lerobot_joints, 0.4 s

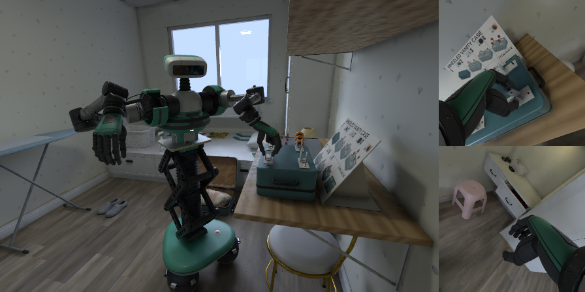R joints 132 98 -107 115 -114 86 -131, 423 -490 1116, 1 1 -100, 82 -57 0, 42, tips 15 18 125, 21 75 125, 4 76 125, -12 76 122, -28 78 109. L joints 102 14 -96 78 60 -93 98, 592 35 1036, 1 2 -100, -82 -57 -2, 20, tips 14 -30 124, 23 -65 125, 6 -65 125, -10 -43 56, -22 -42 51. Torso joints 288. Base. Camera 1100 -640 1336, -74 60 -30, 64 77 -4
{"right_j1.pos": 132.1, "right_j2.pos": 98.4, "right_j3.pos": -106.7, "right_j4.pos": 115.5, "right_j5.pos": -114.4, "right_j6.pos": 86.4, "right_j7.pos": -130.8, "right_grip.pos": 44, "right_thumb_x.pos": 15.0, "right_thumb_y.pos": 18.3, "right_thumb_z.pos": 124.5, "right_index_x.pos": 21.0, "right_index_y.pos": 74.8, "right_index_z.pos": 124.8, "right_middle_x.pos": 4.1, "right_middle_y.pos": 75.8, "right_middle_z.pos": 125.0, "right_ring_x.pos": -12.4, "right_ring_y.pos": 76.3, "right_ring_z.pos": 121.8, "right_little_x.pos": -27.6, "right_little_y.pos": 77.8, "right_little_z.pos": 109.1, "left_j1.pos": 101.9, "left_j2.pos": 14.3, "left_j3.pos": -96.4, "left_j4.pos": 78.2, "left_j5.pos": 60.2, "left_j6.pos": -92.7, "left_j7.pos": 97.8, "left_grip.pos": 21, "left_thumb_x.pos": 14.3, "left_thumb_y.pos": -29.6, "left_thumb_z.pos": 123.9, "left_index_x.pos": 22.9, "left_index_y.pos": -64.7, "left_index_z.pos": 125.1, "left_middle_x.pos": 5.9, "left_middle_y.pos": -64.7, "left_middle_z.pos": 125.1, "left_ring_x.pos": -10.4, "left_ring_y.pos": -43.3, "left_ring_z.pos": 55.6, "left_little_x.pos": -21.9, "left_little_y.pos": -41.6, "left_little_z.pos": 50.6, "t1.pos": 287.7, "forward.pos": 0.0, "left.pos": 0.0, "turn_left.pos": 0.0}

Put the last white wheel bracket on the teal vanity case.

{"right_j1.pos": 132.1, "right_j2.pos": 98.4, "right_j3.pos": -106.6, "right_j4.pos": 115.5, "right_j5.pos": -114.4, "right_j6.pos": 86.5, "right_j7.pos": -130.8, "right_grip.pos": 44, "right_thumb_x.pos": 15.0, "right_thumb_y.pos": 18.7, "right_thumb_z.pos": 123.8, "right_index_x.pos": 21.0, "right_index_y.pos": 75.0, "right_index_z.pos": 124.8, "right_middle_x.pos": 4.1, "right_middle_y.pos": 75.9, "right_middle_z.pos": 125.0, "right_ring_x.pos": -12.5, "right_ring_y.pos": 76.5, "right_ring_z.pos": 121.7, "right_little_x.pos": -27.5, "right_little_y.pos": 77.6, "right_little_z.pos": 109.1, "left_j1.pos": 102.0, "left_j2.pos": 14.3, "left_j3.pos": -98.0, "left_j4.pos": 78.3, "left_j5.pos": 60.5, "left_j6.pos": -91.4, "left_j7.pos": 98.7, "left_grip.pos": 5, "left_thumb_x.pos": 16.9, "left_thumb_y.pos": -56.7, "left_thumb_z.pos": 113.4, "left_index_x.pos": 21.4, "left_index_y.pos": -50.8, "left_index_z.pos": 120.4, "left_middle_x.pos": 5.1, "left_middle_y.pos": -50.8, "left_middle_z.pos": 119.2, "left_ring_x.pos": -10.6, "left_ring_y.pos": -43.6, "left_ring_z.pos": 55.5, "left_little_x.pos": -21.3, "left_little_y.pos": -41.1, "left_little_z.pos": 51.0, "t1.pos": 287.2, "forward.pos": -0.1, "left.pos": 0.1, "turn_left.pos": 0.0}
